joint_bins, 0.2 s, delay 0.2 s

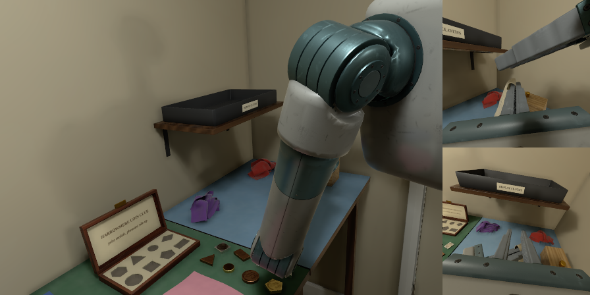R joints 15 27 -13 140 31 -77 12, 587 -165 311, 79 43 -44, 47 -88 0, 26. L joints 20 2 -59 104 -38 -40 63, 604 -197 242, 85 -53 -3, -51 -83 21, 2. Torso joints 815. Base. Camera -258 605 589, 85 -44 -30, -48 -87 -8

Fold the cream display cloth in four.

126 131 131 130 132 128 128 52 127 128 129 129 129 129 130 11 128 128 128 128
